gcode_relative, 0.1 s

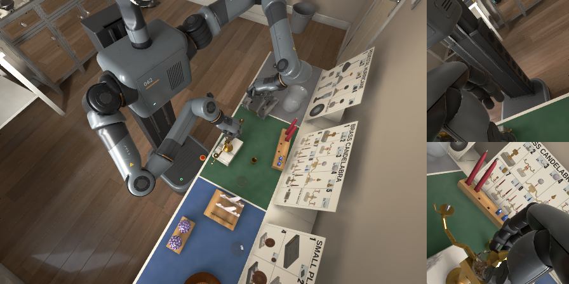R 378 102 196, 0 1 -100, 84 54 1, 23, tips 16 26 124, 25 65 125, 6 65 125, -14 43 57. L 377 303 270, -1 1 -100, 90 43 -1, 45, tips 17 -16 124, 26 -77 125, 6 -78 125, -13 -40 67. Base. Camera 626 -284 996, -30 33 -89, 74 67 0

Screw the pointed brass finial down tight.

T1 G91 G1 X0.3 Y-0.2 Z-0.5 A-0.1 B0.2 C11.6 S26.6
T1 M100 (thumb) 0.3 -1.0 -0.1
T1 M100 (index) 0.0 1.0 0.0
T1 M100 (middle) 0.0 1.3 0.0
T2 G91 G1 X0.0 Y0.0 Z0.0 A0.0 B0.0 C0.0 S45.9
